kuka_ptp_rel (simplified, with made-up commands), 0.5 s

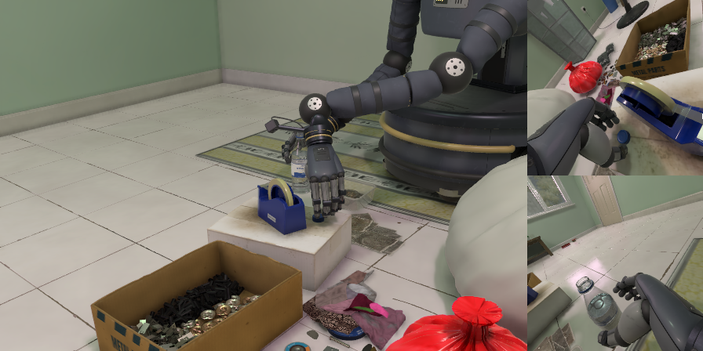R joints -15 22 -18 94 -37 -13 127, 473 -187 103, 55 65 -53, 76 -64 0, 72, tips 15 3 125, 21 90 126, 4 90 125, -12 90 122, -27 90 109. L joints 45 0 -40 42 -9 -85 98, 643 182 122, -1 0 -100, -37 -93 0, 38, tips 15 -21 124, 21 -74 125, 4 -74 125, -13 -74 122, -27 -75 109. Torso joints 101. Camera 1215 1123 622, -40 -85 -36, -90 44 -4

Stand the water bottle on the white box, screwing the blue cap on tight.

R: PTP_REL {A1 2.67, A2 -3.16, A3 -0.62, A4 -3.54, A5 -1.11, A6 0.35, A7 -1.08}
R: GRIP(63.6)
R: SET_thumb({thumb_x 0.1, thumb_y 3.9, thumb_z 0.0})
R: SET_index({index_x -0.1, index_y -1.8, index_z 0.0})
R: SET_middle({middle_x 0.0, middle_y -1.1, middle_z 0.0})
L: PTP_REL {A1 0.78, A2 -1.60, A3 -0.16, A4 -5.85, A5 -0.47, A6 4.05, A7 1.37}
L: GRIP(35.7)
L: SET_thumb({thumb_x -0.2, thumb_y 3.3, thumb_z 0.1})
L: SET_index({index_x 0.0, index_y -0.1, index_z 0.4})
L: SET_middle({middle_x 0.0, middle_y 1.7, middle_z -0.2})
